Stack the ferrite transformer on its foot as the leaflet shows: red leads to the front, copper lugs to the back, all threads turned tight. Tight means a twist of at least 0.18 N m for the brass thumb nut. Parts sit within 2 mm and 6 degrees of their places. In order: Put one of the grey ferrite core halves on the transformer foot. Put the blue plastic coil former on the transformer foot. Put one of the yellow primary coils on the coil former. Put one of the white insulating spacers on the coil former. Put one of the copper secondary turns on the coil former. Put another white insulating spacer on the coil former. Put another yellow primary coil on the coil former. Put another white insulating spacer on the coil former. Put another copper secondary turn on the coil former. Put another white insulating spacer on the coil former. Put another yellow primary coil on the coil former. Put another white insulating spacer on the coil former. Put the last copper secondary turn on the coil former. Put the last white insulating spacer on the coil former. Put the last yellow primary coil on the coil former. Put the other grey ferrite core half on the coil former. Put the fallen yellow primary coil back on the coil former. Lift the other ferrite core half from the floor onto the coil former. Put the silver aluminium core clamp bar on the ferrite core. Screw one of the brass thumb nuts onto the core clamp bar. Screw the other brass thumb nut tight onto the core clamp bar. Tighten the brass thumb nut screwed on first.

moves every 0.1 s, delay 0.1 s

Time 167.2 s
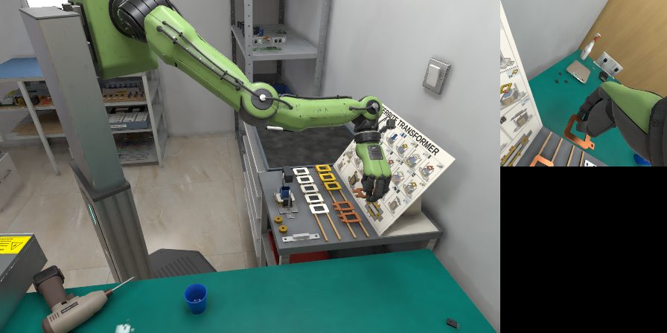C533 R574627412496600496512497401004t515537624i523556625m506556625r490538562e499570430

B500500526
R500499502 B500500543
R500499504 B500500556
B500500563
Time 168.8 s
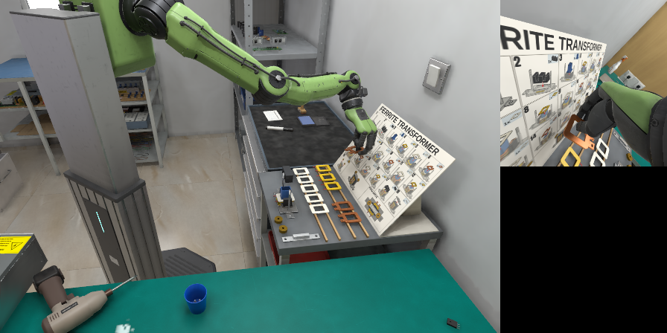C533 R584627471498600494542495410004t515537624i523556625m506556625r490538562e507571464

R487511480492493494500
R484513476491489492500
R480516474491485491500
R479516472493481491500
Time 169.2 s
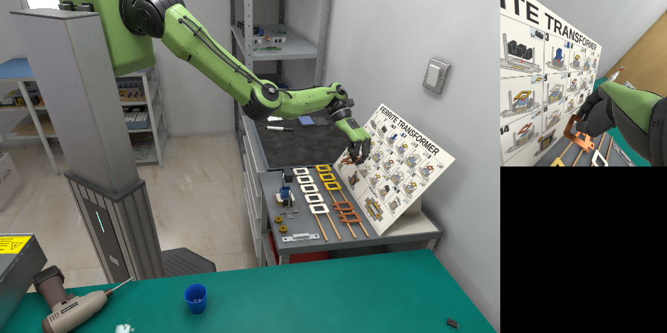C533 R578633460511598482554479419004t515537624i523556625m506556625r490538562e499577446

R480517473494478493500
R481516473495477496500
R483515474496477499500
R484515476497476502500
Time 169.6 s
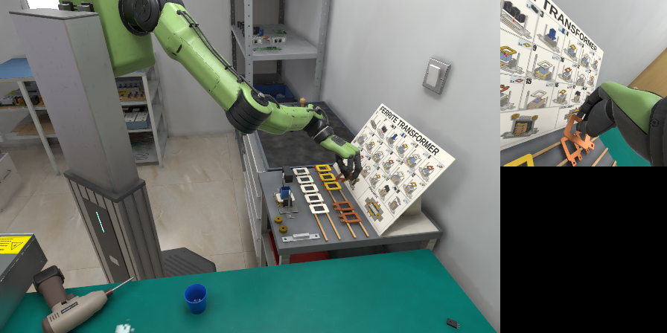C533 R571639448525595481576468443004t515537624i523556625m506556625r490538562e492570423

R484515476497476505500
R485514476497477507500
R485514475498478509500
R485515475499479512500
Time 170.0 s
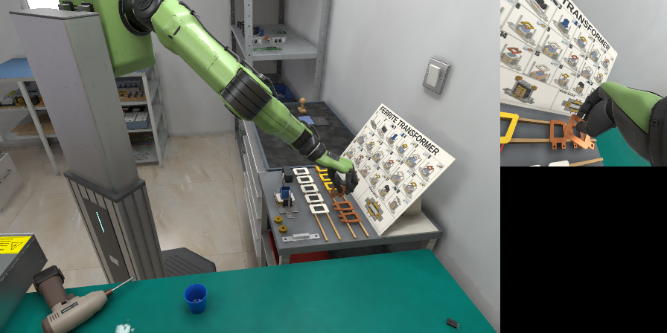C533 R564645438522596485594475475004t515537624i523556625m506556625r490538562e493554411

R485516474499480514500
R485517473499481515500
R486519475501484513500
R488519479502487510500
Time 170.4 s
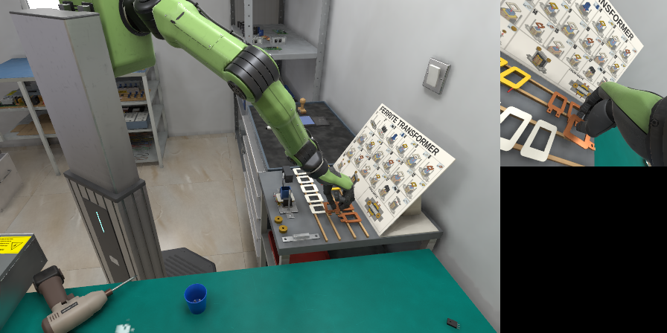C533 R558653427506599489600494503004t515537624i523556625m506556625r490538562e494546409

R492516487502491505500
R496511495501495501500
R499506500501498500500
hold
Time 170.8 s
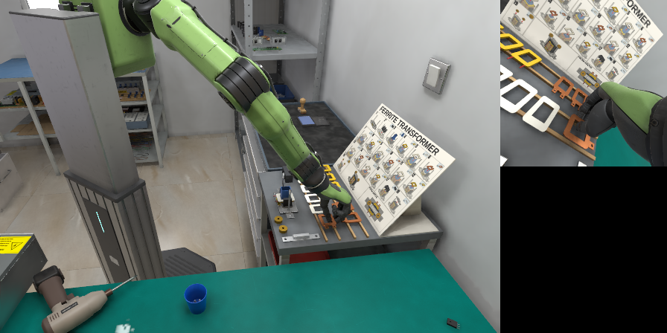C533 R555658423502600492599499512004t515537624i523556625m506556625r490538562e490551407

hold
hold
R500503500502499500500
R500507501504498500500
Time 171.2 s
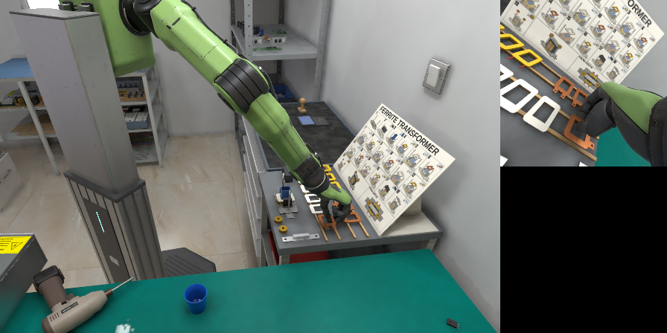C533 R556659424502600493599499513004t515537624i523556625m506556625r490538562e489552407

R499507501504499500500
R500505501
R500503501
hold
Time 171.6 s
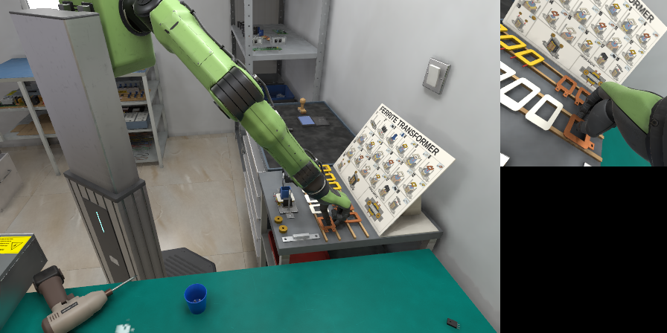C533 R555661424502600497599498513004t515537624i523556625m506556625r490538562e487556407

hold
Rt501511497i499494498m500495498r500499501
Rt500504499i500498499m500498499
Rt500499500i500501500m500501500r500501500
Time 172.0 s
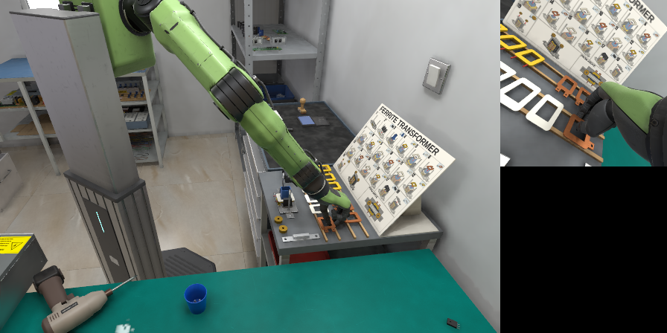C533 R556661424502600496599498513005t515537625i523556625m506556625r490537563e487556407

Rt500498500i500502500m500502500r500501499
Rt500497500i500503500m500503500
Rt500496500i500504500m500504500
Rt500495500i500505500m500505500r500501502
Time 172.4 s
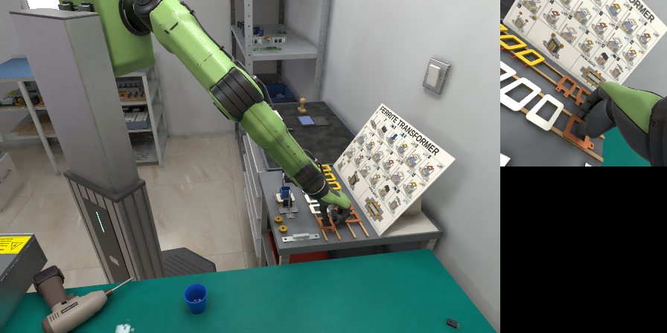C533 R555661424502600496599498513012t515533625i523560625m506560625r490538562e487556407

Ri500504500r500502503
Rr500502503
Rr500501502
R500499500
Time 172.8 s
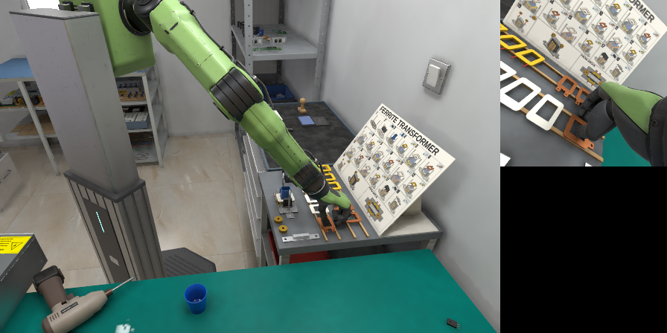C533 R555661424502600496599498513019t515530625i523564625m506563625r490540565e487556407

R501493500
R501487501499501501500
R501484507498505500500
R501484514498509498500
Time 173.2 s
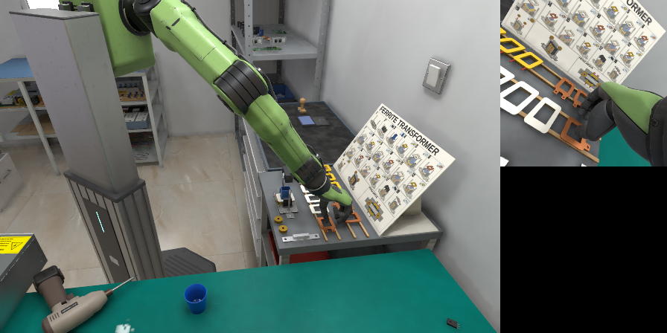C533 R556657425502600495599499510019t515529625i523564625m506563625r490540566e491550408

R502484523499513494500
R502486528499517490500
R503489531500519488500
R503492531501521489500
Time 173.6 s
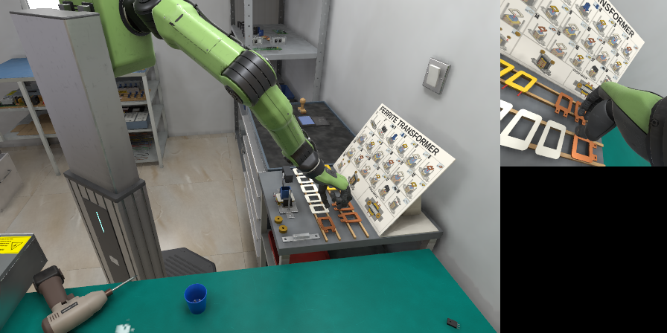C533 R558651436513599492598486486019t515529625i523564625m506563625r490540566e492551409

R504493531501522491500
R505492531500523493500
R506492531500524496500
R506492531501524498500
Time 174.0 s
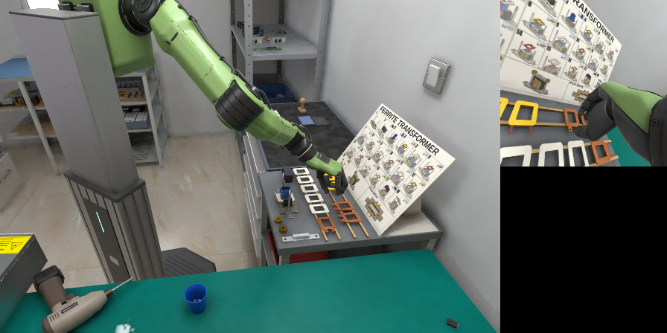C533 R560648449520597487586476454019t515529625i523564625m506563625r490540566e487570417

R506492531502524501500
R507491531502524503500
R508490533503524505500
R508489535504523507500
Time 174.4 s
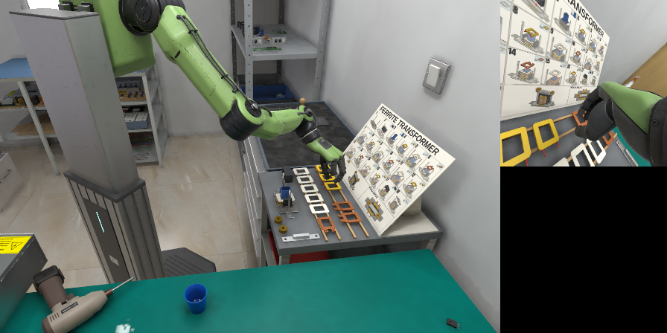C533 R562645463511598485564482425019t515529625i523564625m506563625r490540566e490583438

R509489538505520509500
R509489537505517510500
R507491531505512508500
R504493522504507505500
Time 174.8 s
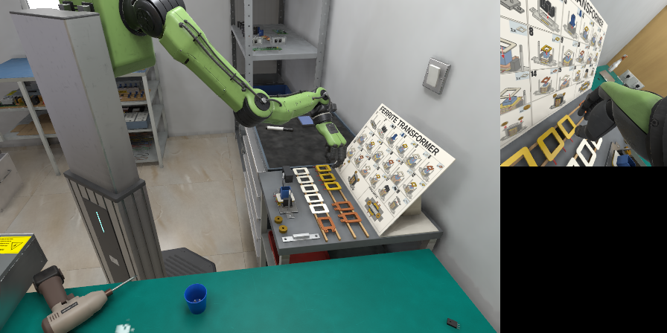C533 R565640479494599492545495411019t515529625i523564625m506563625r490540566e497583461

R502496511
hold
R500500500
R500500500500500500500
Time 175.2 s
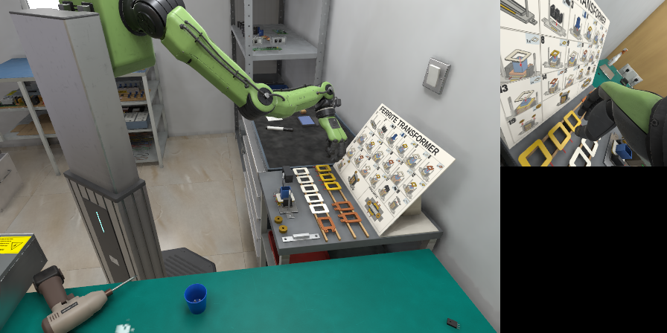C533 R566639482492599494542498409019t515529625i523564625m506563625r490540566e498582465

hold
hold
B500500491
B500500474
